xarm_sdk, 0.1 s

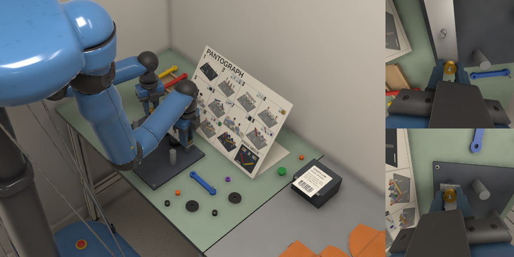R 461 -110 861, 0 0 -100, -97 -26 0, 27. L 462 88 861, 0 0 -100, -95 32 0, 26. Base. Camera -341 -1011 2146, 47 51 -72, 74 -67 0
right.set_servo_cartesian([460.6, -110.3, 861.0, -179.8, 0.0, -75.1])
right.set_gripper_position(243)
left.set_servo_cartesian([462.5, 88.3, 860.6, -179.9, 0.0, -108.7])
left.set_gripper_position(238)
base.move(0.0, 0.0, 0.0)

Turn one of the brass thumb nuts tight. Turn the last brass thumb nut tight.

right.set_servo_cartesian([459.9, -110.8, 860.6, -179.8, 0.0, -81.6])
right.set_gripper_position(3)
left.set_servo_cartesian([462.8, 88.3, 861.5, -179.9, 0.0, -115.7])
left.set_gripper_position(3)
base.move(-0.1, -0.1, 0.0)
